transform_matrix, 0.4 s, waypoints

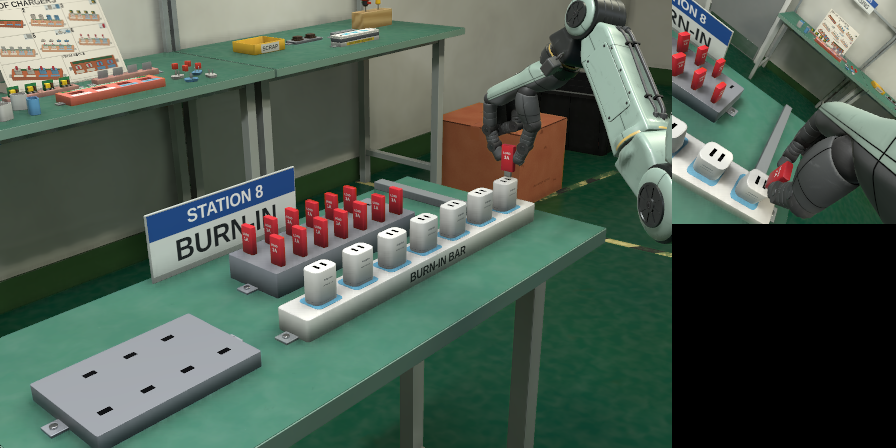R 413 -328 131, 1 0 -100, 94 -35 1, 8, tips 20 38 148, 21 75 150, 8 54 76, -13 51 67. Camera 119 976 540, 40 -84 -38, -91 -42 -3
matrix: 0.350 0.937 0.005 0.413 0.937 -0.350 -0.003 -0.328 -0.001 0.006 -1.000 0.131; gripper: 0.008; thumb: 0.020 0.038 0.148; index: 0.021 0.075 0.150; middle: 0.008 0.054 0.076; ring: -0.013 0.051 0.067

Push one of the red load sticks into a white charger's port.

matrix: 0.350 0.936 0.014 0.413 0.937 -0.350 -0.003 -0.329 0.002 0.014 -1.000 0.120; gripper: 0.000; thumb: 0.021 0.053 0.144; index: 0.024 0.060 0.145; ring: -0.013 0.051 0.068
